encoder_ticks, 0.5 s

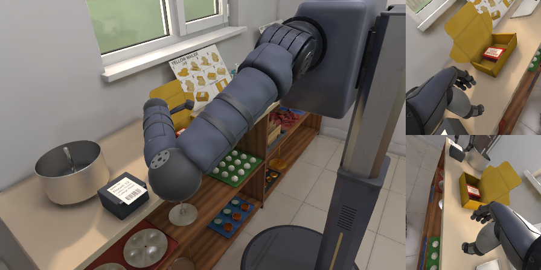R joints 21 63 -39 114 80 -48 -28, 441 -222 922, 4 8 -100, 50 86 9, 60, tips 15 8 124, 21 81 125, 4 86 125, -12 85 122, -27 79 110. L joints 15 64 -33 118 60 -49 11, 456 247 932, -2 -12 -99, -86 50 -4, 50, tips 15 -14 125, 21 -80 126, 4 -80 126, -12 -80 122, -28 -80 109. Torso joints 776. Base. Camera -154 756 1433, 56 -64 -52, -78 -62 -8
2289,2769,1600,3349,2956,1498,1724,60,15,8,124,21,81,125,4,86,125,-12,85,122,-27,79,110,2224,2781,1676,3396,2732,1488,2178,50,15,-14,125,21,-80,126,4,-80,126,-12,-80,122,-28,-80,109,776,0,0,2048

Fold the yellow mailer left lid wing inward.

2410,2550,1514,3294,2755,1379,1881,41,15,18,124,21,74,125,4,75,125,-12,73,122,-27,75,110,2384,2624,1685,3133,2885,1416,2173,36,15,-17,124,21,-76,125,4,-77,125,-12,-77,122,-28,-79,109,776,0,0,2048
